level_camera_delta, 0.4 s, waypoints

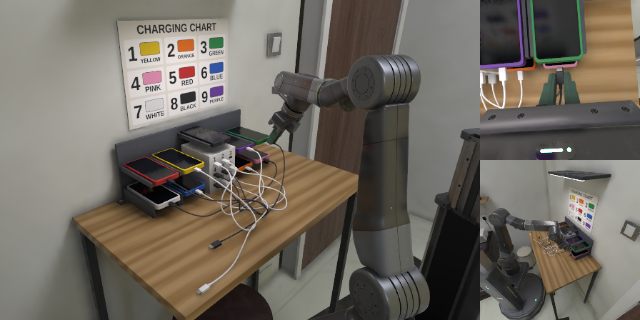R 118 415 1097, -37 86 34, 67 0 74, 11. Camera 1384, 1 41 91, 100 -2 0

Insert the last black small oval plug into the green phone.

R489501510500500500489
